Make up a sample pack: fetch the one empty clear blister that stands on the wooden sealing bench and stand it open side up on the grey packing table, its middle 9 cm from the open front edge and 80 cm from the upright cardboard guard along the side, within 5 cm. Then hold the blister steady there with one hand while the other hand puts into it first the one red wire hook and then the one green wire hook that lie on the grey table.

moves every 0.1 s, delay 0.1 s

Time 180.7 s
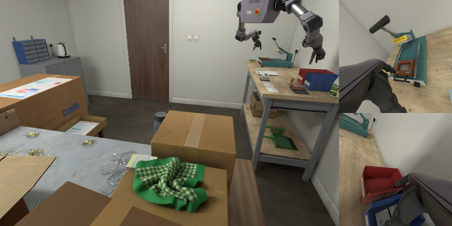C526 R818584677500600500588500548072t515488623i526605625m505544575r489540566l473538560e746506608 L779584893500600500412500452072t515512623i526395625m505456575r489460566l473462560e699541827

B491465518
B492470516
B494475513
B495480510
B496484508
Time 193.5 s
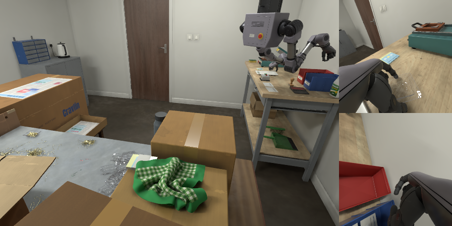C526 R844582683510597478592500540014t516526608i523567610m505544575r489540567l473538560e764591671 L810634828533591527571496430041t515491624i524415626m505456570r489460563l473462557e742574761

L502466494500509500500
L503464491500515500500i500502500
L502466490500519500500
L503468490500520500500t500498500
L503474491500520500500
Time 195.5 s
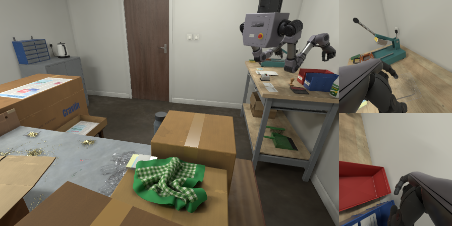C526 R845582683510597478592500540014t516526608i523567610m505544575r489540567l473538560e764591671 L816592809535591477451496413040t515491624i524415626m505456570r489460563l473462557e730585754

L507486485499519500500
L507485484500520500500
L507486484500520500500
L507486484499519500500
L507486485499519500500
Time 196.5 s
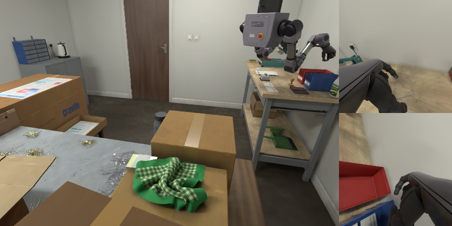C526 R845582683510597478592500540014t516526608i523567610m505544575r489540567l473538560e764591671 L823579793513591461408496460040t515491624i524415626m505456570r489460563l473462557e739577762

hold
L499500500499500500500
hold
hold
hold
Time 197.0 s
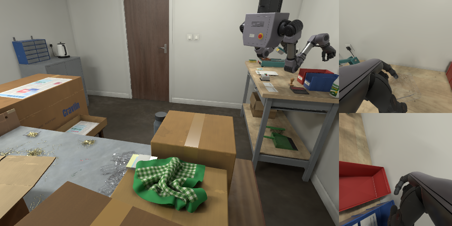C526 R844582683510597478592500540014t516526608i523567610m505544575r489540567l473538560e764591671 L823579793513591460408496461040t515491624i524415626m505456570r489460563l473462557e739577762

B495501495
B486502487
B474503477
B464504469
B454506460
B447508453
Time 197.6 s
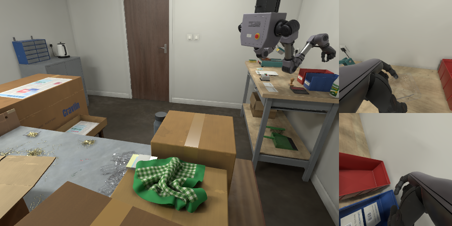C526 R833582668508597477594500534014t516526608i523567610m505544575r489540567l473538560e748591661 L819579780510591459406495467040t515491624i524415626m505456570r489460563l473462557e731577754

B440509446
B436510443
B432511440
B429512437
B431511438
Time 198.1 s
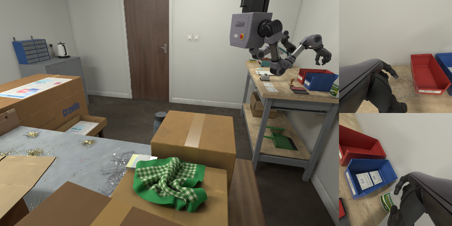C526 R793582633504597476599500514014t516526608i523567610m505544575r489540567l473538560e708591642 L802579745501591458401495487040t515491624i524415626m505456570r489460563l473462557e711576737

B433511439
B435510441
B440509447
B448508453
B457506461
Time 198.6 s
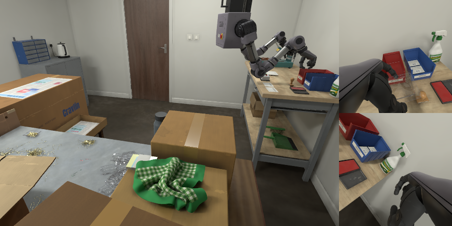C526 R745582605498597476600500493014t516526608i523567610m505544575r489540567l473538560e666591632 L777579713492591459400495508040t515491624i524415626m505456570r489460563l473462557e688577724

B465505468
B475503478
B486501487
B494499494
B493496491
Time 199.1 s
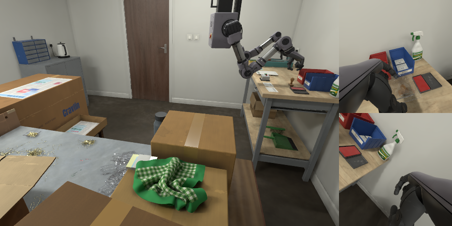C526 R725582597496597476599500485014t516526608i523567610m505544575r489540567l473538560e651591631 L766579702489591459401495516040t515491624i524415626m505456570r489460563l473462557e679577721

B487491480
B478486467
B469481456
B461476446
B456473437
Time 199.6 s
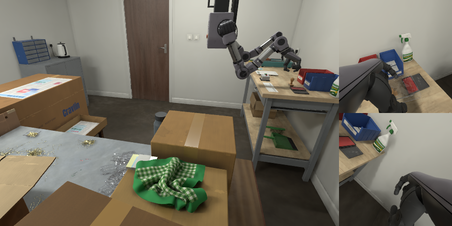C526 R705582580494597476597500474014t516526608i523567610m505544575r489540567l473538560e631591619 L757578680485591461404496527040t515491624i524415626m505456570r489460563l473462557e670577705

B451471431
B446469423
B444468421
B442467418
B443467419
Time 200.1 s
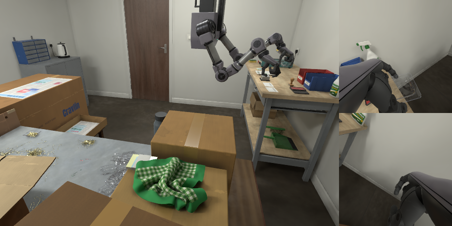C526 R644582546488597479587500450014t516526608i523567610m505544575r489540567l473538560e582591604 L721579629475591466414495551040t515491624i524415626m505456570r489460563l473462557e644576676

B443468420
B446469423
B448470427
B453472433
B459475441
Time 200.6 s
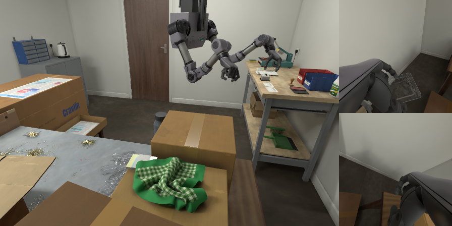C526 R575582530483597483570500428014t516526608i523567610m505544575r489540567l473538560e532591602 L671579589467591474431495572040t515491624i524415626m505456570r489460563l473462557e610576655

B466479450
L502499500 B473483461
B482489473
Lt501498500i499503500 B490494485
B496496492
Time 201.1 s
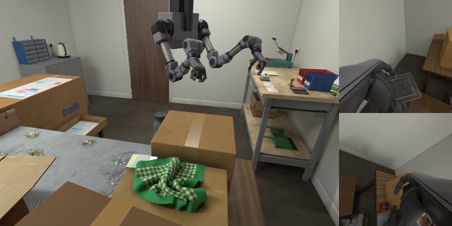C526 R536582529480597486558500419014t516526608i523567610m505544575r489540567l473538560e509591606 L640579573463591479443495582040t515491624i524415626m505456570r489460563l473462557e593577649

B499492490
B498483480
Lt499497500 B495473468
B492464456
Li500502500 B490456445
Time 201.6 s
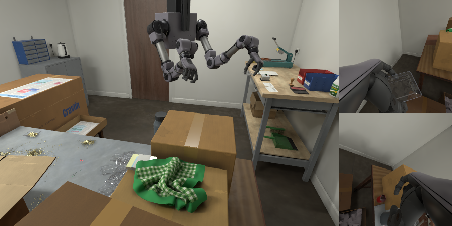C526 R519582525479597487552500415014t516526608i523567610m505544575r489540567l473538560e494591602 L626579561462591482449496586038t515490624i524417626m505456570r489460563l473462557e581577637

Lt501497500 B489449437
B487443430
B485438424
B484436421
B484434417
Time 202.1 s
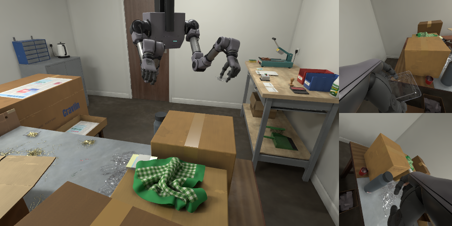C526 R456582517477597493530500405014t516526608i523567610m505544575r489540567l473538560e448591599 L568579527459591492471495596038t515489624i524417626m505456570r489460563l473462557e542576611

B484434416
B484435419
B485438422
B486442427
B488448435
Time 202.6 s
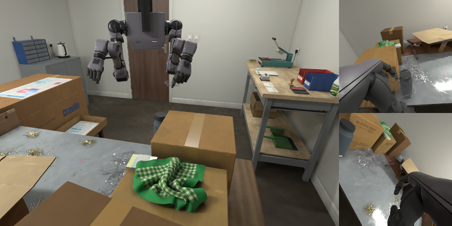C526 R381582529476597500501500400014t516526608i523567610m505544575r489540567l473538560e398591609 L491579506458591504500495600038t515489624i524417626m505456570r489460563l473462557e492576594

B490454443
B492462452
B494471463
B496479475
B498489487
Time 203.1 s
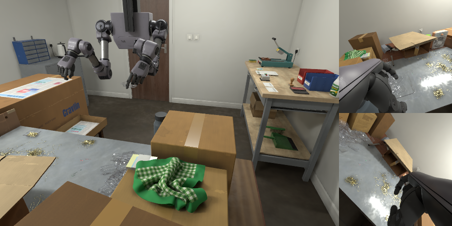C526 R338582547476597504483500401014t516526608i523567610m505544575r489540567l473538560e372591621 L443579504460591511517495598038t515489624i524417626m505456570r489460563l473462557e462576591

hold
hold
hold
hold
hold
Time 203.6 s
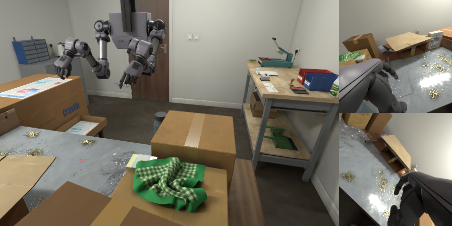C526 R336582548476597504482500402014t516526608i523567610m505544575r489540567l473538560e372591621 L439579505459591512519496598038t515489624i524417626m505456570r489460563l473462557e461577591

hold
hold
R500503500 L500503500
R500507500e500507500 L500507500e500507500
R500512500e500512499 L500512500e500512499
R500515500e500517498 L500515500e500517499
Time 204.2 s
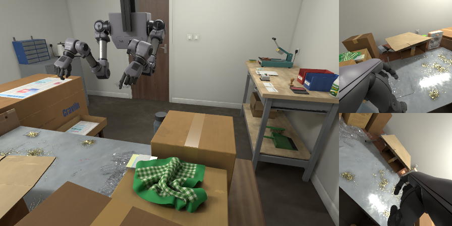C526 R336585548476597504482500402014t516526608i523567610m505544575r489540567l473538560e371594622 L439581505459591512519495598038t515489624i524417626m505456570r489460563l473462557e461579591

R500518500e500519499 L500518500e500519500
R500524500e500523502 L500524500e500523501
R500528501e500524504 L500528500e500524502
R500527500e500524503 L500527500e500524502
R500523500e500522501 L500522500e500522500
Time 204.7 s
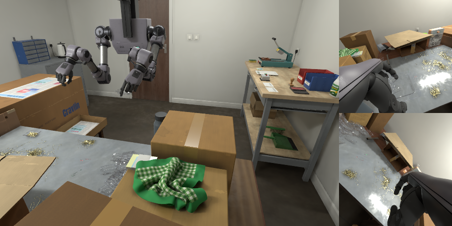C526 R335596548476597504482500402014t516526608i523567610m505544575r489540567l473538560e371605623 L439593505459591512519495598038t515489624i524417626m505456570r489460563l473462557e461590592

R500521500e500522500 L500521500e500522500
R500521500e500521500 L500521500e500521500
R500522500e500522500 L500522500e500522500
R500523500e500522500 L500523500e500522500
R500521500e500522500 L500521500e500522500
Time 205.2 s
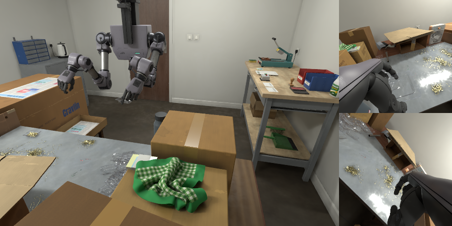C526 R335608548476597504482500402014t516526608i523567610m505544575r489540567l473538560e371617623 L439604505459591512519496598038t515489624i524417626m505456570r489460563l473462557e461602592

R500520500e500521499 L500520500e500521500
R500522500e500522500 L500521500e500522500
R500522500e500522500 L500522500e500522500
R500522500e500522500 L500522500e500522500
R500521500e500522499 L500521500e500522500
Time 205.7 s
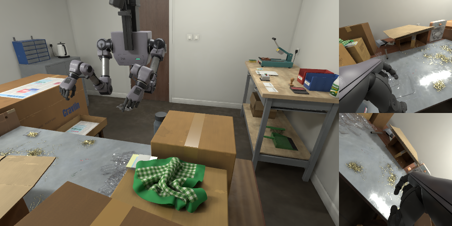C526 R336619548476597504482500402014t516526608i523567610m505544575r489540567l473538560e371628623 L439615505459591512519496598038t515489624i524417626m505456570r489460563l473462557e461613592

R500522500e500522500 L500522500e500522500
R500521500e500521499 L500521500e500521500
R500522500e500522500 L500522500e500522500
R500521500e500521500 L500521500e500521500
R500521500e500521500 L500521500e500521500
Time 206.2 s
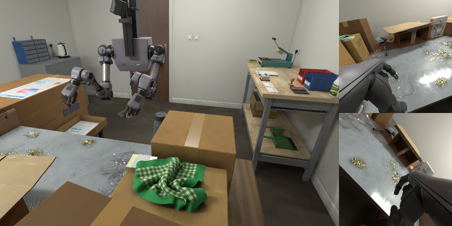C526 R335630548476597504482500402014t516526608i523567610m505544575r489540567l473538560e371639623 L439626505459591512519496598038t515489624i524417626m505456570r489460563l473462557e461624592

R500521500e500521500 L500521500e500521500
R500522500e500521500 L500522500e500521500
R500520500e500521499 L500520500e500521500
R500522500e500522500 L500523500e500522500
R500521500e500522500 L500521500e500522500
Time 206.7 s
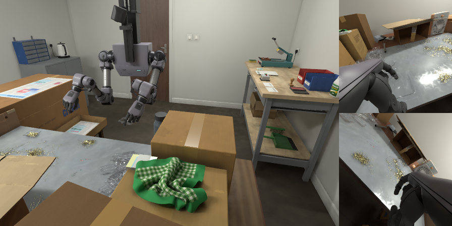C526 R335641548476597504482500402014t516526608i523567610m505544575r489540567l473538560e371650623 L439637505459591512519496598038t515489624i524417626m505456570r489460563l473462557e461636592

R500521500e500521500 L500521500e500521500
R500519500e500520498 L500519500e500520499
R500515500e500519496 L500516500e499519498
R500511500e500515496 L500510500e499514498
R500506500e500508498 L500506500e500508498
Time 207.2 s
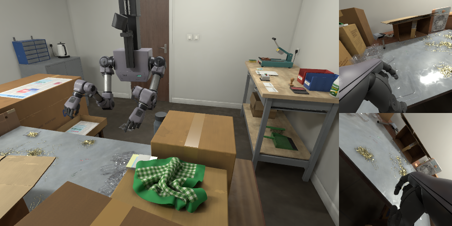C526 R335651548476597504482500402014t516526608i523567610m505544575r489540567l473538560e371660622 L439647505459591512519496598038t515489624i524417626m505456570r489460563l473462557e461645591

L500502500
L500501500
hold
hold
hold
L485511491
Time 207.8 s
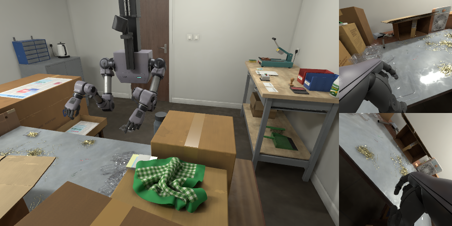C526 R335651548476597504482500402014t516526608i523567610m505544575r489540567l473538560e371661621 L439648505459591512519496598038t515489624i524417626m505456570r489460563l473462557e461646591

L471521483
L462526479
L463525479
L464527480
L468527482
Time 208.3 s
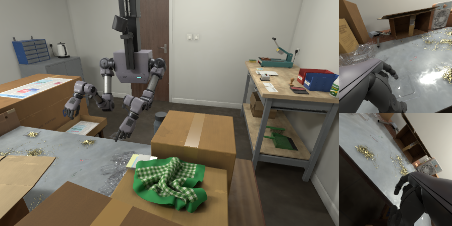C526 R335652548476597504482500402014t516526608i523567610m505544575r489540567l473538560e371661622 L423660495459591513519495598038t515489624i524417626m505456570r489460563l473462557e452640589

L479527488
L491525494499499500500
L498522499
L500517501
L500509500
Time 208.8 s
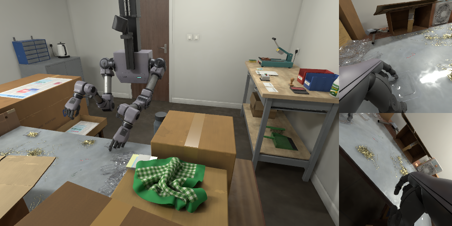C526 R336652549476597504482500402014t516526608i523567610m505544575r489540567l473538560e371661622 L417671491459591512518496598038t516490624i524418626m505456570r489460563l473462557e450639589

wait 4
Lt500499500
Lt500501500
Li500499500
Lt500501500i500498500
Lt500502500i500497500
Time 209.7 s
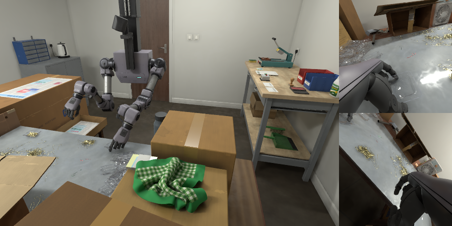C526 R335652548476597504482500402014t516526608i523567610m505544575r489540567l473538560e371661622 L417671491459591511518496598039t517492624i524419625m505456570r489460563l473462557e451639589

Lt500504500i501495500
Lt499508500i501488500m500500501r500500501l500500501
Lt498513500i502483500m500500502r500500502l500500502
Lt497516499i502479499m500500503r500500503
Lt498516497i502480497l500500502
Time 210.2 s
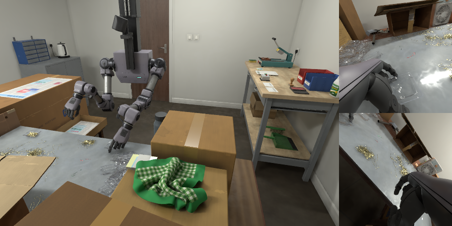C526 R336652548476597504482500402014t516526608i523567610m505544575r489540567l473538560e371661622 L417672491459591511518497598061t516506624i525403625m505456572r489460565l473462558e451640589

Lt498511496i501486497m500500502
L501502500502500501500t499506497
L507497498503499507500i500499500
L514492496505498513500t500497501i499504501
L519489495506498516500t501492504i499507503
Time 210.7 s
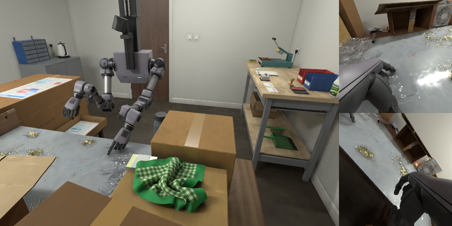C526 R335652548476597504482500402014t516526608i523567610m505544575r489540567l473538560e371661622 L419671491451586514517494598077t514516621i526391623m505456574r489460566l473462560e455640588

L518489494506499516500t501490504i499507503
L511493496504499511500t501494502i500506502
L504497499
Li500501500
hold
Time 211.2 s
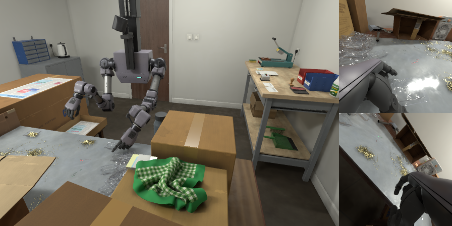C526 R335652548476597504482500402014t516526608i523567610m505544575r489540567l473538560e371661622 L424668490438577518517491598063t515507624i525403627m505456574r489460566l473462560e462641585

hold
L497500500500501500500 B500501502
L491500501 B501502506
L486500502500502500500 B501502510
L482500502500503500500 B502503513
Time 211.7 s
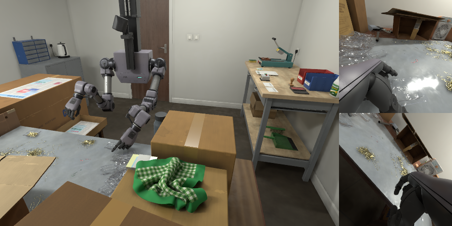C526 R338652547476597504484500401014t516526608i523567610m505544575r489540567l473538560e373661620 L424668490438576518517491598062t515507624i525404627m505456574r489460566l473462560e462640585

L477500503500503500500 B502503516
L474500504500504500500 B503504518
L472500504500504500500 B503505520
L469500504500504500500 B503505522
L469500504500504500500 B502505523
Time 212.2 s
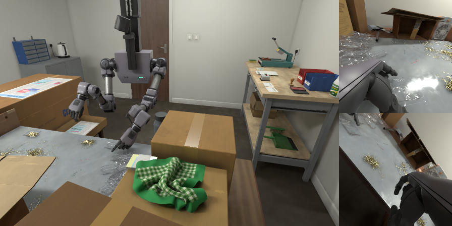C526 R348652539475597502490500400014t516526608i523567610m505544575r489540567l473538560e378661615 L423668489438576518517491598062t515507624i525404627m505456574r489460566l473462560e462636585

L469500505500504500500 B502505522
L470500505500504500500 B503505521
L472500504500504499500 B503504520
L477499502500504500500 B502503518
L479499503500503500500 B502503515
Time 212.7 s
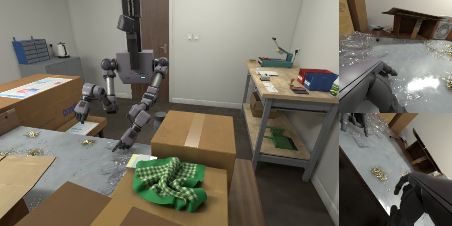C526 R360652532475597501498500400014t516526608i523567610m505544575r489540567l473538560e384661610 L424667489438577518517491598062t515507624i525404627m505456574r489460566l473462560e463631585

L484501504500502500500 B502503511
L490501502 B501502507
L495500500500501500500
hold
hold
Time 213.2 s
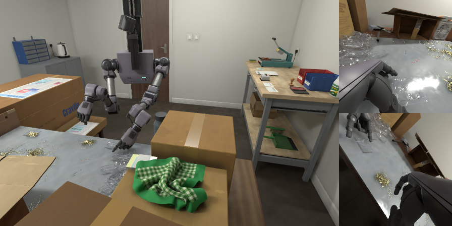C526 R363652530475597500500500400014t516526608i523567610m505544575r489540567l473538560e386661609 L424668489438577518517491598062t515507624i525404627m505456574r489460566l473462560e463630586

L500500500
hold
hold
hold
R504504479500501498500i500499500 L498502500t500498500i501494498
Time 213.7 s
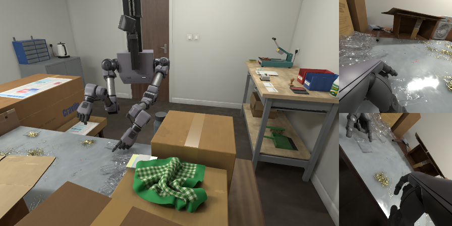C526 R363652531475597500500500400014t516526608i523567610m505544575r489540567l473538560e385661609 L424668489438577518517491598062t515507624i525404627m505456574r489460566l473462560e463630586

R508507458500502495500t500502499i500498499m500500499r500500499 L496503500t500494500i500497498
R510508446500502494500t500503499i500497499m500500497r500500497l500500498 L496502499t500491500i500501498
R510508446499502494500t500501500i500499500m500499500r500500499l500499500 Lt500490500i500505499
R510509447499502494500t500499501i500501501m500500501r500500501l500500501 Lt500490500i500505498
R511509448499502494500i500501501l500500501 Lt500489500i500506499
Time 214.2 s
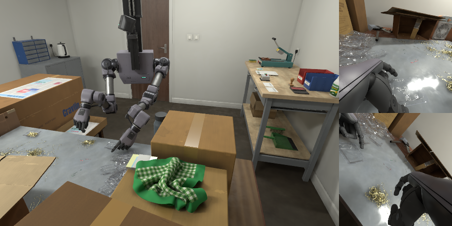C526 R369656506485599501497501400011t516528608i523565609m505543574r489540565l473537559e385653595 L423669489438577518517491598048t515495624i525408626m505456574r489460566l473462560e462630586

R510508447498502495500t500499500 Lt499489500i499508500
R510508447498502495500 Lt500490500i499510500
R510509447498502494500 Lt500501500i500502500
R510509447498502494500 Lt500498500i500504500m500500499r500500499l500500499
R510508450498502495500 Lt500496500i500505500m500500497r500500497l500500497
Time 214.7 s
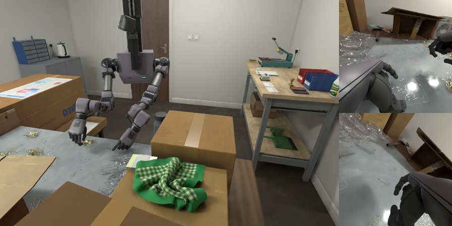C526 R375661479495600501493501400013t516527608i523566610m505544574r489540566l473537560e384637579 L423668489438577518517491598036t516487624i524415625m505456574r489460566l473462559e462630586

R510508452498502495500
R507505467499502496500 Li500505500m500500497r500500497
Lt499496500i499505500m500500497r500500497l500500498
Lm500500497l500500498
Lm500500497r500499498
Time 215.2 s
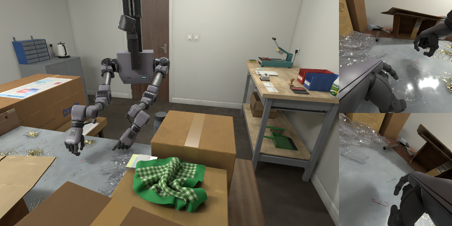C526 R378663466500600501491501400013t516527608i523566610m505544574r489540566l473537560e385623570 L423668489438577518517491598032t516485625i524419626m505456569r489460561l473462555e463629585

R501502500 Lm500500497l500499498
R507515500499499500500 Lr500499499
R514532501499498500500
R514536502
R507525501
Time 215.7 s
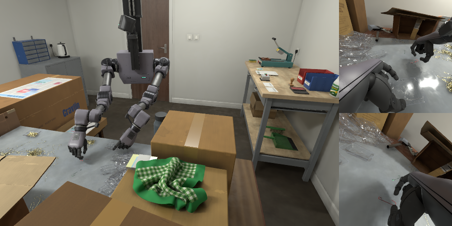C526 R382673466500600500493500400013t516527608i523566610m505544574r489540566l473537560e387625571 L423668489438577518517491598030t516483625i523420626m505456566r488459559l473461553e463630586

R501512500500500500500
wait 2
Rt500500501
Rt500501501i500500501
Rt500505501i500496501
hold
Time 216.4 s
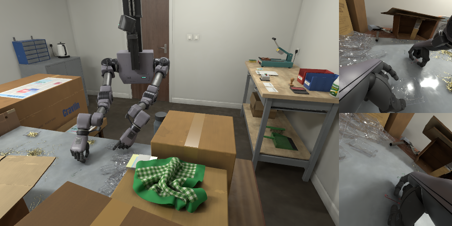C526 R383675466500600500493500400010t516529608i522564609m505544574r489540566l473537560e387624571 L423668489438576518517491598030t515484625i523421626m505456566r488459559l473461553e463630586

Ri500495500
Rt500502500i500495500
Ri500495500
Rt500502500i500496500
Rt500503501i500496501
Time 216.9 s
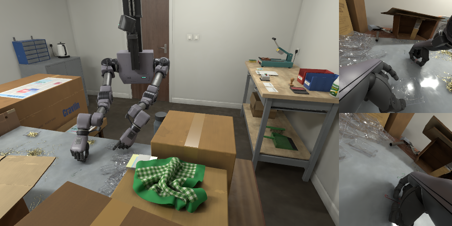C526 R382675466500600500493500400001t516533608i522556609m505544574r489540566l473537560e387624571 L423668489438576518517491598030t515484625i523421626m505456566r488459559l473461553e463630586

Rt500503501i500496501
Rt500503501i500496501
Rt500504500i500497500
hold
Rt500504500
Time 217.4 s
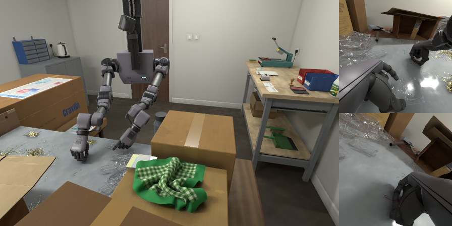C526 R382675466500600500493500400000t516539608i521550609m505544574r489540566l473537560e387624571 L423668489438577518517491598030t515484625i523421626m505456566r488459559l473461553e463630586

hold
Rt500503500
Rt500501500
Rt500501499i500498499m500500499r500500499l500500499
Rt500503499i500496498m500500497r500500497l500500497
hold
Rt500503499m500500497r500500497l500500497
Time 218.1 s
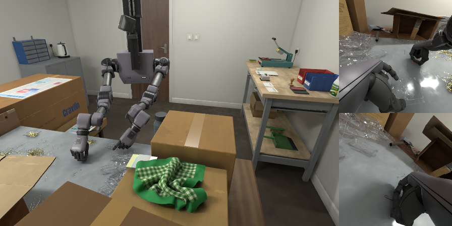C526 R383675466500600500493500400000t516540608i521550609m505544572r489540564l473537558e387624571 L423668489438577518517491598030t515484625i523421626m505456566r488459559l473461553e463630586

Rm500500497r500500497l500500498
R500500502m500500497r500500497l500500498
R500497502m500500497r500500497l500500498
R500493501m500500497r500501497l500501498
R500489501m500500497
